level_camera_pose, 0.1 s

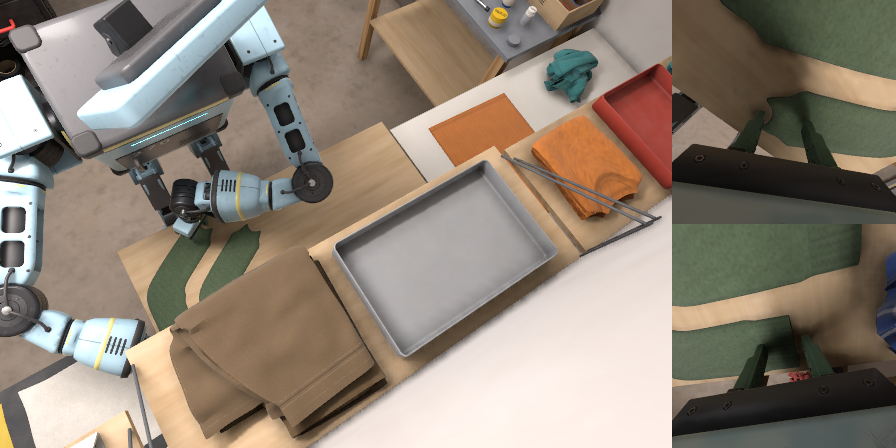R -247 1213 81, -4 100 6, 53 7 -84, 48. L -265 1210 423, -4 100 -5, -41 -6 -91, 51. Base. Camera 1988, 10 93 35, 99 -10 0
R438803270496600506553507416048 L434802356496600495459494409051 B500500500

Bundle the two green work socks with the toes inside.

R438804270496600506553507416048 L434804356496600495459493409051
